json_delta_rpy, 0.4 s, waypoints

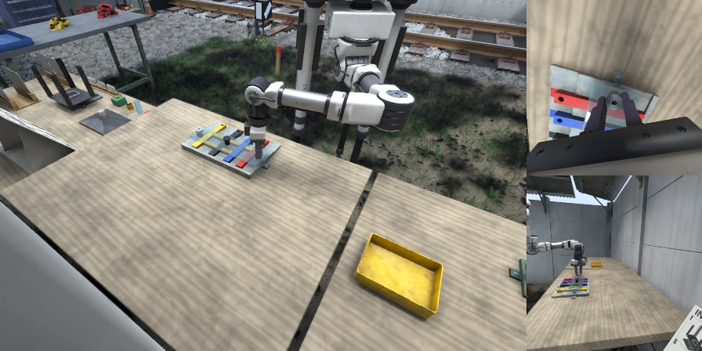R 526 -321 54, 0 0 -100, 100 3 0, 27. Base. Camera 1218 -251 615, -72 -6 -70, -8 100 0

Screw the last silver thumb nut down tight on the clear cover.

{"arm": {"position": {"x": -0.4, "y": -1.4, "z": -0.5}, "rotation": {"roll": 0.1, "pitch": -0.1, "yaw": 0.8}, "grip": 0.35}, "base": {"forward": -0.1, "left": -0.1, "turn_left": 0.0}}
